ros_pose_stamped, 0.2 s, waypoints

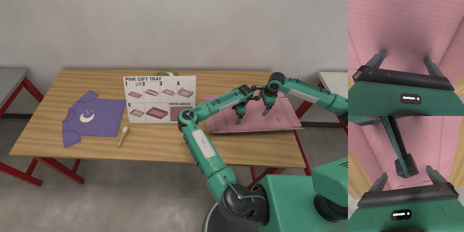R 648 -22 897, 3 0 -100, 100 5 3, 110. L 636 113 815, 0 0 -100, -100 -3 0, 110. Base. Camera -63 437 1777, 58 6 -81, 5 -100 -4
right_pose: {position: {x: 0.6485, y: -0.0219, z: 0.8973}, orientation: {x: 0.691, y: 0.723, z: 0.010, w: 0.013}}
right_gripper: {position: 0.1100}
left_pose: {position: {x: 0.6361, y: 0.1130, z: 0.8150}, orientation: {x: -0.716, y: 0.698, z: 0.000, w: 0.000}}
left_gripper: {position: 0.1098}
base: {forward: 0.0000, left: 0.0000, turn_left: 0.000}

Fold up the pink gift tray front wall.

right_pose: {position: {x: 0.6488, y: -0.0221, z: 0.8968}, orientation: {x: 0.691, y: 0.723, z: 0.009, w: 0.013}}
left_pose: {position: {x: 0.6379, y: 0.1136, z: 0.8109}, orientation: {x: -0.714, y: 0.701, z: 0.001, w: 0.001}}
left_gripper: {position: 0.1100}
base: {forward: 0.0001, left: 0.0000, turn_left: 0.000}
